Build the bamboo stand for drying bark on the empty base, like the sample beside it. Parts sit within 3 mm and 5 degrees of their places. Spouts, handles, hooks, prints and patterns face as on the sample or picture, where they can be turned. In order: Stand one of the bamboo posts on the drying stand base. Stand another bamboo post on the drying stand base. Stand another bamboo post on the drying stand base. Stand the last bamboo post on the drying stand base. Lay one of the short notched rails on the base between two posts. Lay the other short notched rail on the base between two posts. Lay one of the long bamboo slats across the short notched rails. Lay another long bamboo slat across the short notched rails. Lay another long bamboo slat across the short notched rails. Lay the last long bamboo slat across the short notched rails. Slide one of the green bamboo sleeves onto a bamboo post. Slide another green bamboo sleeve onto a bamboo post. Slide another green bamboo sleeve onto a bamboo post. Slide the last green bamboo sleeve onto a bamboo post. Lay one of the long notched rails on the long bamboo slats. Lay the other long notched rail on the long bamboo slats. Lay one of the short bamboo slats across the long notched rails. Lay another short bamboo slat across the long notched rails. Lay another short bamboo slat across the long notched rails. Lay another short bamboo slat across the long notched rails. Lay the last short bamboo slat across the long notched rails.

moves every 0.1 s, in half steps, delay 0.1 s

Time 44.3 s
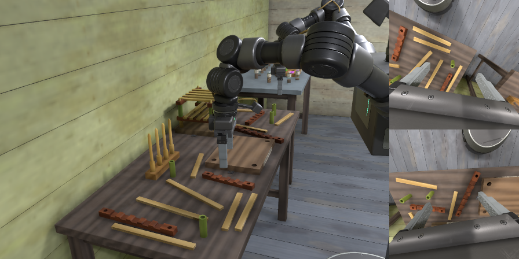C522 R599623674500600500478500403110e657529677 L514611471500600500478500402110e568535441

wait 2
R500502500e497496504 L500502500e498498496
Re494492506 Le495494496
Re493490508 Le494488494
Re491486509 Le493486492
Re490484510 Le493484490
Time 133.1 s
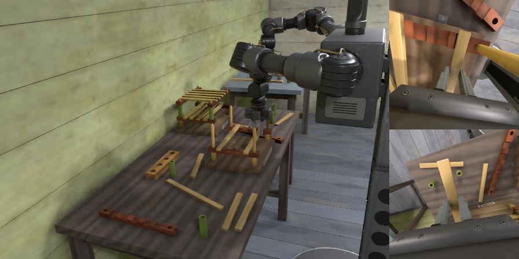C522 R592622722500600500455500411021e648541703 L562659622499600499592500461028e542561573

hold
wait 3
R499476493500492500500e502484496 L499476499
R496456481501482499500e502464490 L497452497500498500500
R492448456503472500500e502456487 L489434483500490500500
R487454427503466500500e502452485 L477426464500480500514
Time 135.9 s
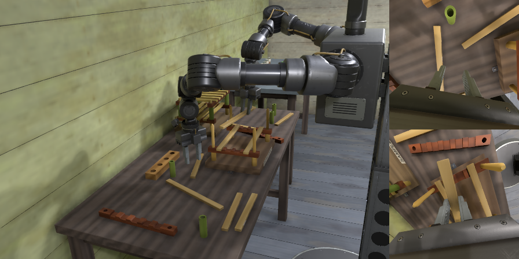C522 R547640633490599507583512446021e584539668 L483656549501600500582499557042e502560499

R479572481500474503500 L454566480500478503500
R493558493500484503500 L478556491500484503500
R501532499 L494534500
hold
L500498500500500500500
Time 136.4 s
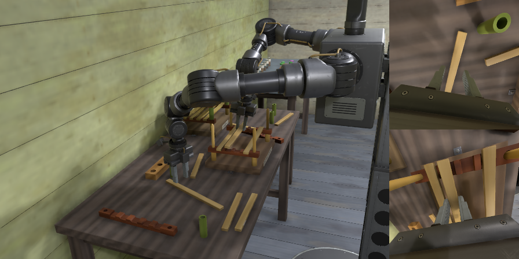C522 R543654629487599505591514461021e580549666 L474670545500600500573500568042e502568501

hold
L500500500
R499502501 L501502501
R499510501 L501508501
R500518503 L501518501501498501500
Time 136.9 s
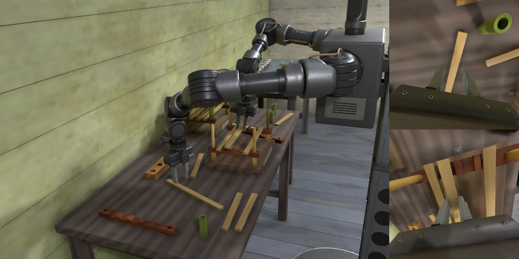C522 R543655629487599505591514461021e580550666 L475670545500600500573500568042e502569501

R504516499 L500534500
R509506497 L501546499
R507502496497500497500 L500538500
R501502499496500493500 L500522500
R499508501494500484500 L500510500
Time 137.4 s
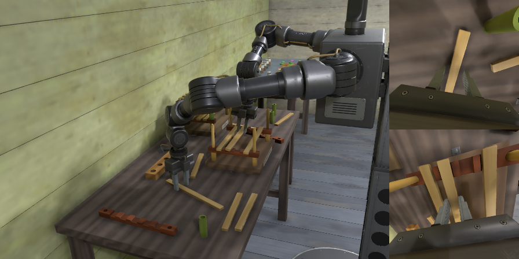C522 R544658629489599504591512461021e580552666 L474679545500600500572500569042e502575503

R499510501491500478500
R497506500494500484500 L500500500
hold
hold
R501500501500500500510 L500498500500500500460
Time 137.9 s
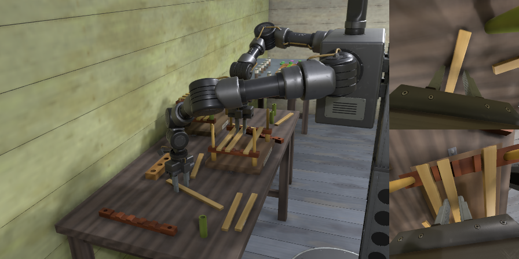C522 R544659629500600500592500461021e579553665 L475680545500600500572500569042e503575503

R501500501500500500507 L500500500500500500460
L500500500500500500460
L500500500500500500460
hold
hold
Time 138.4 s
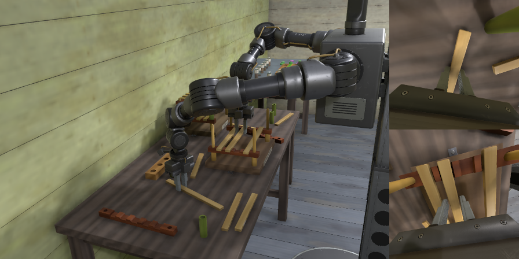C522 R544659629500600500592500461028e579553665 L475680545500600500572500569021e503575503

hold
hold
R501478501 L500478500
R504454504 L500452500
R515444522500502500500e523452519 L503422500500502500500
R531450542500502500516 L508404500499506501500
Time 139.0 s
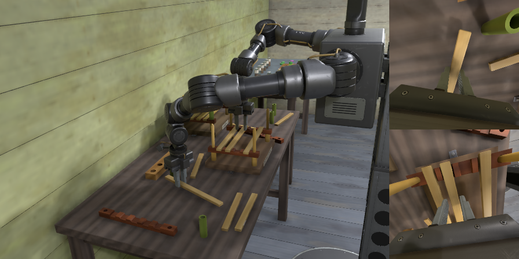C522 R545651631500600500592500460028e581547667 L474671545500600501573500569021e502569500

R547470568500502500500 L527404505497514500500
R556488587500502500500 L548412516497522500500
R563504597 L571430524496526501500e502442493
R564512596499502499500e582518574 L590448529497528503500e504454507
R563516594500504500500e585526568 L601464532499528501500
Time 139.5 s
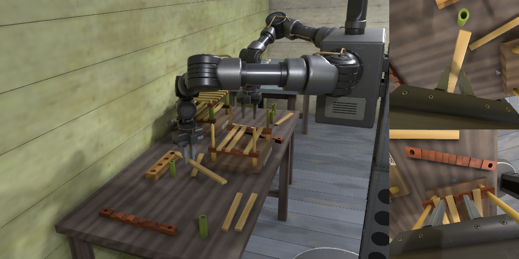C522 R560648653500600499591500459044e600545685 L489650550497600499585503553021e502554497

R563518594e590532564 L601474535499526501500
R560516591501502499500e591530557 L599482542499526501500
R562516593501504499500e586524546 L599488547497528503500
R562516593e589526540 L594492552497528503500
R562516593500502500500e589528534 L591492560499528501500
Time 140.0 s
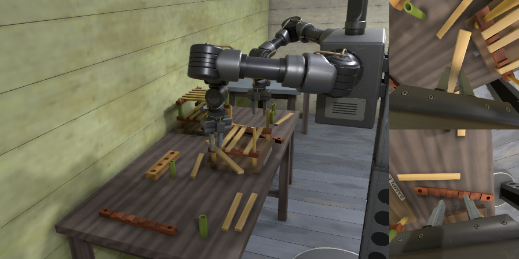C522 R576653678500600500590500456044e624552699 L515645561494600498595506530021e504549510

R563518594500502500500 L587494567499528501500
R562516593 L582494574499530501500
R560516589500504500500e577526516 L574496579500530503500e544474606
R559516587 L565496584500528503500e554470608
R550514574 L556492593500528503500e554484597
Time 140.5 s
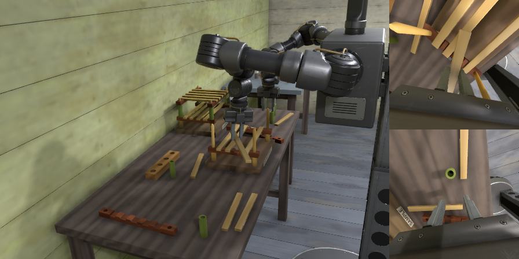C522 R593657703500600499589499454044e646559705 L536644582491600499600509504021e513545538

R536510557503502500500 L552494597500528503500e556494590
R516504529 L543496596501526504500
L539496600503526503500
L534502602503526503500
L532510602503526503500e563526570
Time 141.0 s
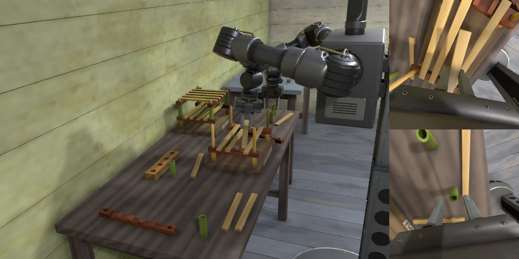C522 R598659711500600500588500453044e650559705 L547643608488599502597512479021e530545560

L528524594501526504500
L523538580501522504500
L512548549501516501500
R501498499 L503548521503510500500
L497532503
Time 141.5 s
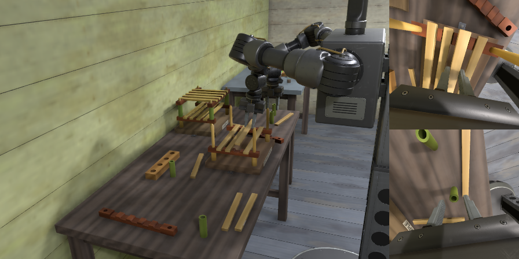C522 R598659711500600500588500453044e650559705 L553653626487599505592514462021e542555572

L499512499501502501500
hold
R500500500
R500504500 L499500499
R497518500 L497512497499500499500
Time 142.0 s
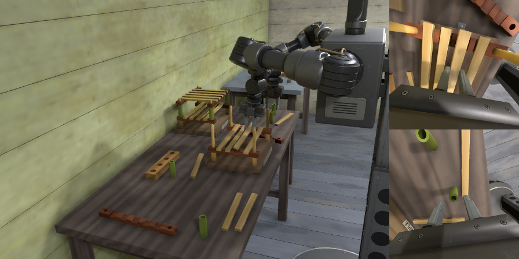C522 R598659711500600500588500453044e650560705 L553654626487599506591515461021e542556572

R497534500 L499522496e497522500
R499546501 L504516496e501520501
R501550501 L510506496e500512500
R503538500 L509502497497500497500
R500522500 L503502497496500493500
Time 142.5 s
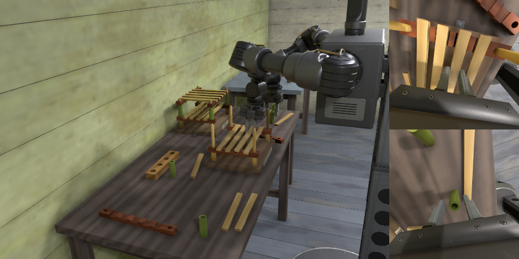C522 R598670711500600500588500453044e647565705 L554658625488599504591513461021e542560572

R499508499 L500506500494500484500
R499502499 L497508500492500480500
L497506500495500486500
hold
hold
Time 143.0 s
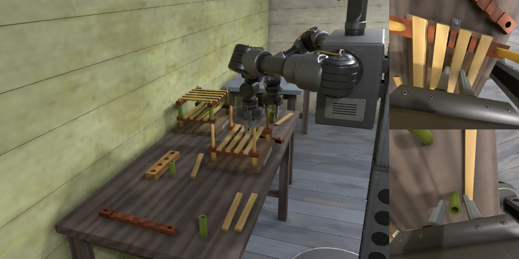C522 R597671711500600500588500453044e647566705 L553659625500600500592500461021e541562572

R500500500500500500460 L500502500500500500510
R500500500500500500460 L500502500499500499507
R499500499500500500460
R500500500500500500460
R500498500500500500473
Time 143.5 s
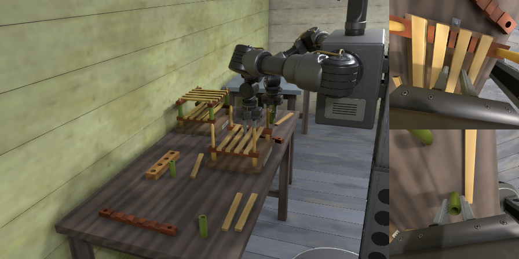C522 R597671711500600500588500453023e647566705 L553659625500600499592499461028e541562572

R501498499
hold
hold
hold
R500478500 L500480500
R500454497 L496462498
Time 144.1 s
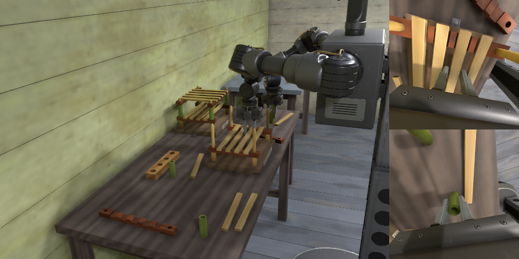C522 R598671711500600500588500453023e647565705 L553659625500600499592499461028e541561572

R496428484 L476456492501496501500
R491414470e510460499 L454462486500492500516
R483412450e504456499 L427472478500490500500
R480420431e492460497 L406482473500490500500
R479432421e479466495 L399490471500490500500
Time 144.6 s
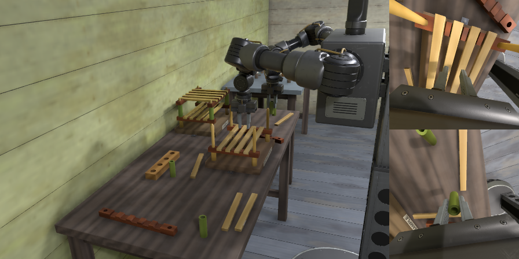C522 R595651703500600501588501453023e650555705 L542649622500600500594500466038e533555565

R476438416 L401490469500488500500
R475446409 L401492464500488500500
R474450404e450450487 L402490460500488500500
R474452401e437446479 L403490457500488500500
R472456403e436454478 L407490453500488500500
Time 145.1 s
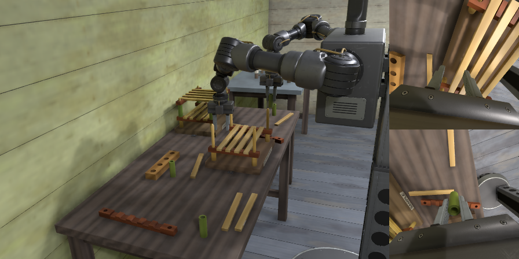C522 R589636680500600501588501453023e639544702 L515647613500600499597500476044e524553556

R474458401e433460475 L408490449501488501500
R474460401497498500500e426464468 L410490444500488503500
R472460403e425464463 L416492439499488501500
R471460401e424458456 L417492435500488500500
R472462403 L420496432500490500500
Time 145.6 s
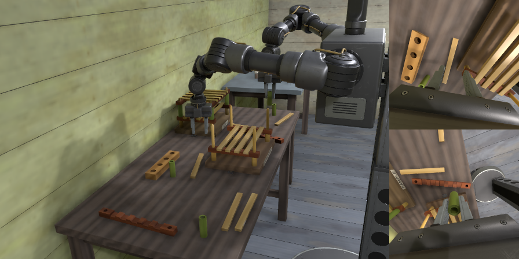C522 R582624654500600500589500454023e619533693 L491645598500600499599500487044e516553545

R475468409 L423502429500490500500
R482484424 L426510427501488501500
R486500447 L430520428501488501500
R494506473 L437536435499488501500
R497504491 L447550443499488501500e491554481
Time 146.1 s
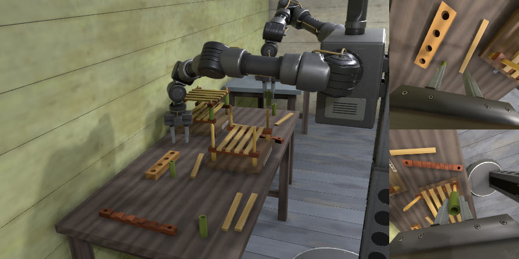C522 R576620634500600500589500454023e605529683 L471647579500600500600500498044e510557534

L466556463500492500500
L482550481500494500500
L495530494
hold
hold
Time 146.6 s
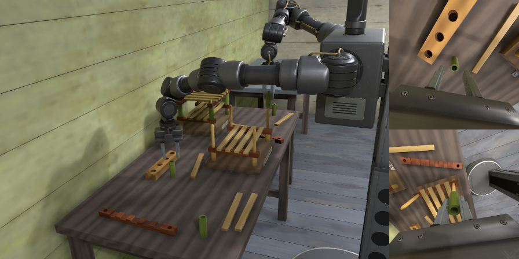C522 R576620634500600499589500454023e605529683 L464659572500600500600500504044e510567534

L501500499
hold
L500502500
R499506501 L501518501
R500514503500502500500 L503536500
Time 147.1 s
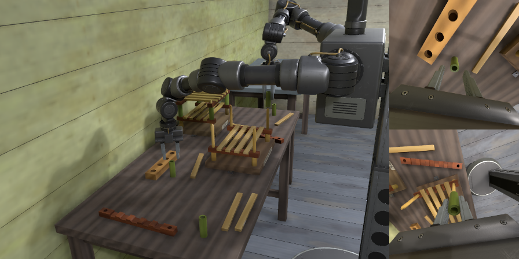C522 R576620634500600500589500454023e605529683 L465659572500600500600500504044e510568534

R500522503 L501548501
R499528501 L499548501
R500540500 L500540500
R501554499e480536499 L499524499
R501568499 L500510500
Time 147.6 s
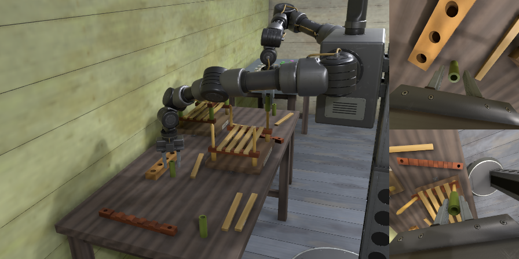C522 R576628634500600499588500453023e601536684 L465670572500600500600500504044e513576538

R500574500
R500570500
R500558500
R501542499
R501526499
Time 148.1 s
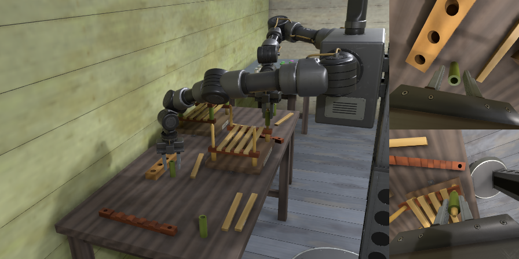C522 R576646634500600499588500453023e597550684 L465671572500600500600500504044e513577538

R500516500
R500508500
hold
hold
R500502500500500500517 L500500500500500500460
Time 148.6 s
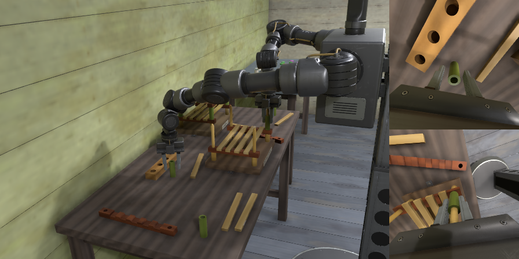C522 R576649634500600500588500453023e596552684 L465671572500600500600500504044e513577538

L500500500500500500460
L500500500500500500460
L500500500500500500460
hold
hold
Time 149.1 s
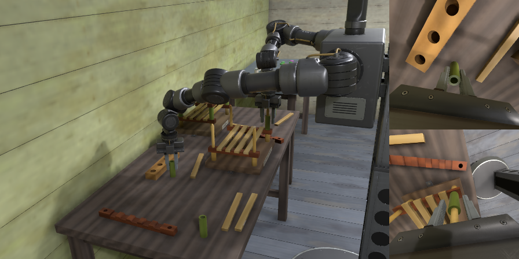C522 R576649634500600500588500453040e596552684 L465671572500600500600500504023e513577538

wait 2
R500478500 L501480501
R500454500 L501460501
R501430499e514436498 L503436500
R503414500 L506418500
R504422504 L510406502
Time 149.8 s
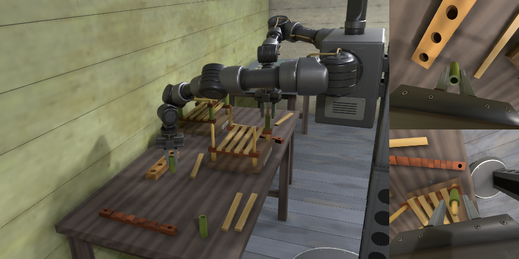C522 R576638634500600500588500453040e600541684 L465661572499600500600501504023e510566533

R505442514 L518402505
R511470539 L526402511
R517494563500500500504 L533406515
R525514583500500500500 L544412521
R529526596e580524548 L557420526
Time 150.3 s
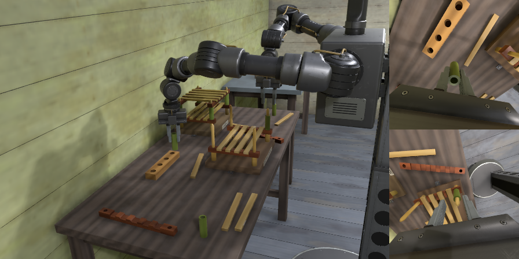C522 R579628644500600500588500453040e614537692 L471636575499600500600501504023e509547528

R530530600 L571434532e512442495
R529528596 L579450535e514450503
R529530599 L586462537e518452508
R528530597 L588472539500498497500e519460515
R529530599 L589478540e519470521
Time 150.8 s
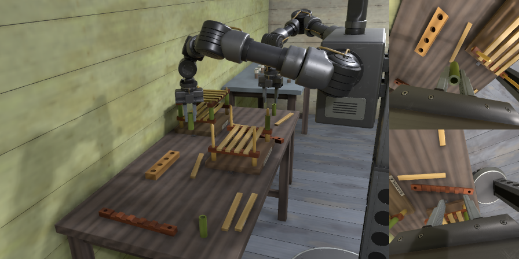C522 R587636670500600499588500453044e636545702 L492621584499600500600501504023e513533528

R529530596 L584484537
R529530599 L567498531
R529530599 L546510520
R526530599 L524510511
R526530596e527512502 L506504503
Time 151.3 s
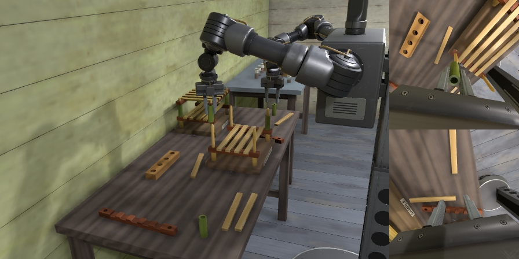C522 R595644697500600499588500453044e651552705 L509620592500600500600500504023e515532533

R528528597
R528528597
R529530599e511528503
R527530600e496528501
R526530596
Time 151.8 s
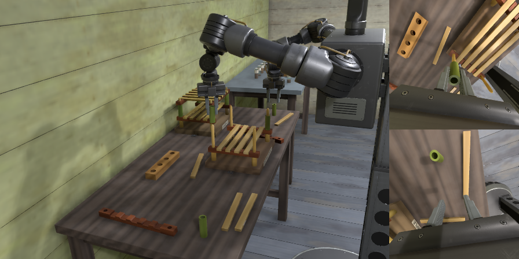C522 R602652723500600499588500453044e654557705 L509620592500600500600500504023e515532533

R525526591
R520520577e477526502
R514516556
R507510529
R501502510
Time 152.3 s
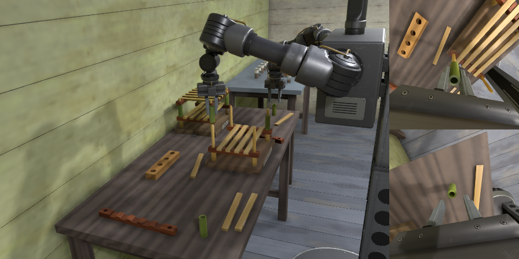C522 R608659743500600499588500453044e649563705 L509620592500600500600500504023e515532533

hold
R499498499
hold
hold
R497520500 L499506499500502500500
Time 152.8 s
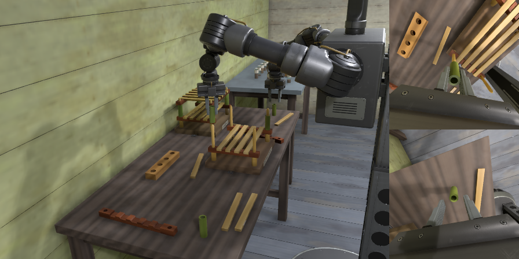C522 R608659744500600500588500453044e649563705 L509620592500600500600500504023e515532533

R497538500 L497514497
R499550499 L499522499
R499548499 L500528500
R500538500 L500540500500500503500
R500524500 L500552500
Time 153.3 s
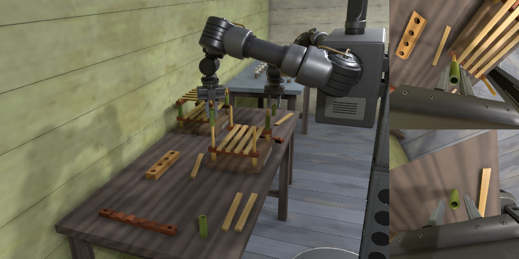C522 R608669744500600500588500453044e645569705 L509625592500600500600500504023e514536534

L501568499
R500502500 L500574500
L499570499
L500558500
L500542500
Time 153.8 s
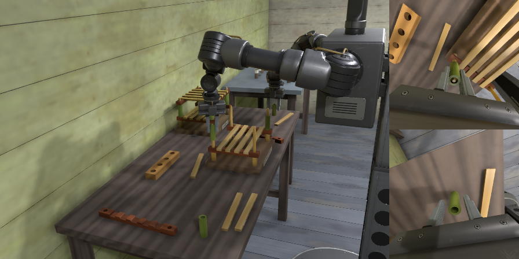C522 R608671744500600500588500453044e644570705 L509643592499600500600501503023e512549537

L501526499
L501514499
L500508500
L499504499
hold
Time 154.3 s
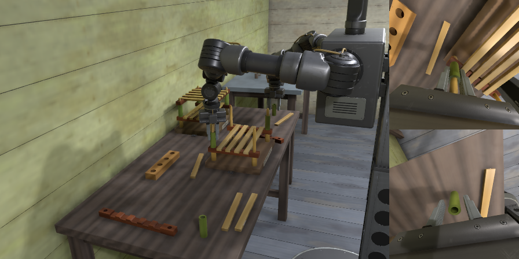C522 R608671744500600500588500453044e644570705 L509649592499600500600501503023e512551537

hold
R499500499501498499460 L500502500499500499518
R499500499501498499460
R500498500500500500461 L500502500500500500500
hold
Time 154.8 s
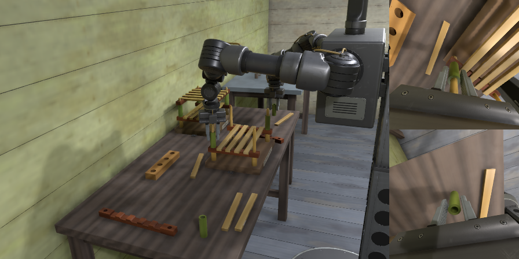C522 R608671744500600501589500454022e644570705 L509649592500600499600500503040e512552537

hold
hold
hold
L499500499
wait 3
R496480496 L500478500
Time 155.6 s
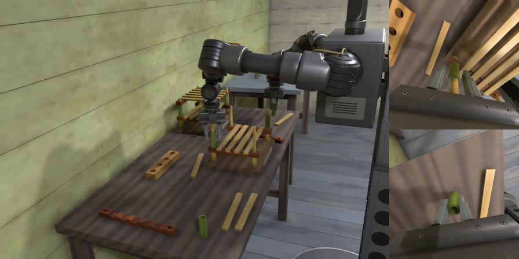C522 R608671744500600500588500453022e645570705 L509649592499600500600501503041e512552537

R489460485 L500452500
R473448462 L501426499
R454448439 L502414496
R441450424 L500422492
R436454420e483470499 L496444481
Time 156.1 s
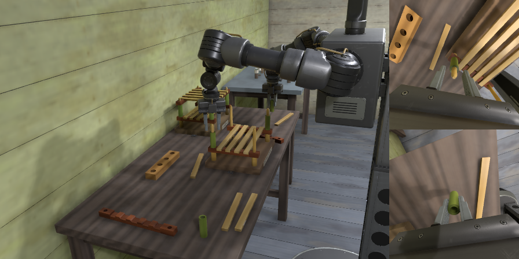C522 R601660734500600501588500453022e647563705 L509633591499600500600501504041e513540534

R435456418 L492474456500498500500
R432456415 L491498426500494500504
R435456416 L488516405500494500500e471500413
R435454416 L487526395500494497500e474506410
R437456417e443466485 L487530395499492499500
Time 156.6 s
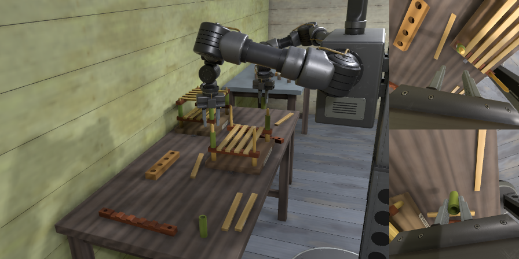C522 R583648712500600501588500453022e637557704 L507630574499600500600501507045e507537515

R437458417e438458481 L488530396500492500500
R435458418e434460476 L488530396500494500500
R437458417e432458471 L488530393500494500500
R437456417e430458466 L487528395500494500500
R437456417 L487530395499494499500
